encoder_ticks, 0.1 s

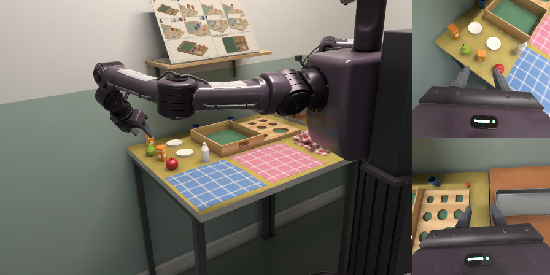R joints 102 44 -97 96 -57 -15 123, 653 -147 147, 62 18 -77, 28 -96 0, 45. L joints 33 96 -28 69 -79 40 27, 438 578 148, 45 -45 -77, -71 -71 0, 55. Torso joints 600. Base. Camera -700 697 539, 89 -28 -35, -31 -95 -6
3207,2552,944,3139,1398,1882,3447,45,2422,3139,1728,2829,1146,2500,2354,55,600,0,0,2048

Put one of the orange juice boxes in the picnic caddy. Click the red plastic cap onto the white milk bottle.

3174,2488,936,3063,1432,1872,3428,45,2453,3147,1652,2876,1228,2508,2418,55,600,0,0,2048
